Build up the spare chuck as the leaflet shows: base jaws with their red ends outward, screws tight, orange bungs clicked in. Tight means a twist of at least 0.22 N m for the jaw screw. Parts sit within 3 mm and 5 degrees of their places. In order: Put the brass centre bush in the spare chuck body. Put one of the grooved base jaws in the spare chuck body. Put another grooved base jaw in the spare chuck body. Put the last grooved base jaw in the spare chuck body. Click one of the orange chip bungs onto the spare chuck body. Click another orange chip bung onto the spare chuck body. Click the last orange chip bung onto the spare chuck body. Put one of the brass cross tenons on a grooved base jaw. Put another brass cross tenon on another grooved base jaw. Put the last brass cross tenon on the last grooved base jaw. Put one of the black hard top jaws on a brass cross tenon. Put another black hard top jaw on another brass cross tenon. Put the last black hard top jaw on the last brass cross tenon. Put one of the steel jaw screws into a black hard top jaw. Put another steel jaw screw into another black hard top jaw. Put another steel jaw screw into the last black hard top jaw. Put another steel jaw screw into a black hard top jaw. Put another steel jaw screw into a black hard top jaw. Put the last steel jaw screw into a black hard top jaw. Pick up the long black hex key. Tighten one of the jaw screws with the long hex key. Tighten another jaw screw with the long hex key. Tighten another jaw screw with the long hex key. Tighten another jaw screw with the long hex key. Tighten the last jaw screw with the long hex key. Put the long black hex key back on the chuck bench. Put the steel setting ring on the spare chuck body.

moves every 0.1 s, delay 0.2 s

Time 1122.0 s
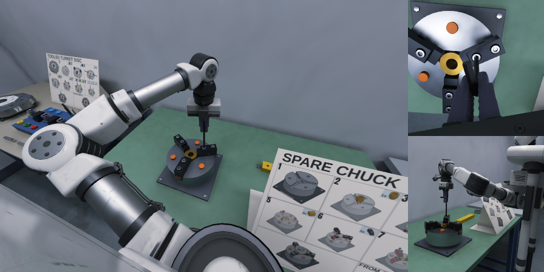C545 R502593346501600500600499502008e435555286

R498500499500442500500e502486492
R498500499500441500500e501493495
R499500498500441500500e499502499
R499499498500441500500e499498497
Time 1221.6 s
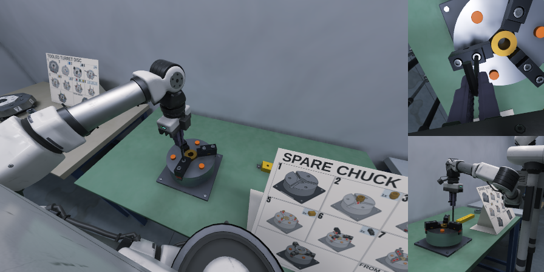C545 R480593327500600500531500595008e426547255

R501499498501439500500e499501498
R501499498500439500500e500499498
R501500498500439500500e501498499
R502500499500439500500e500500500
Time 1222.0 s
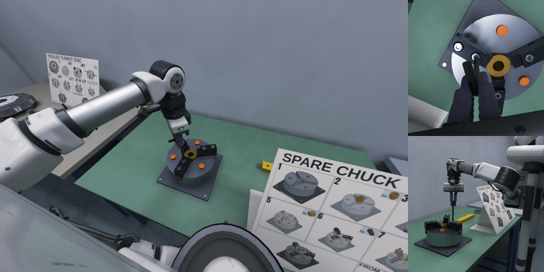C545 R480593326500600500447500585008e426547254

R502500499500439500500e499503502
R502500499500440500500e500501502
R502500500500440500500e500499501
R503500501500439500500e501498502
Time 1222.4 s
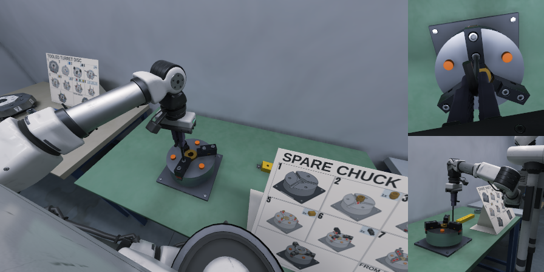C545 R480593326500600500401500515008e426547254

R503500501500439500500e501497501
R502500501500439500500e501499502
R501500502500439500500e499503503
R501500502500440500500e500502503
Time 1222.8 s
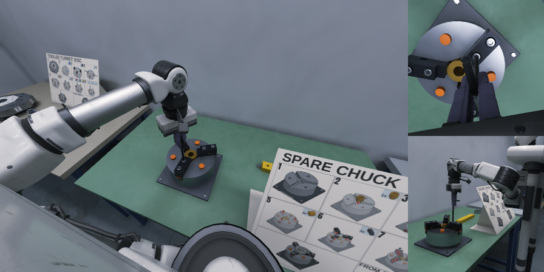C545 R481593326500600500425500434008e426546255

R501500502500446500500e499504504
R500501502500456500500
R500502501500474500500
R500503500500490500500
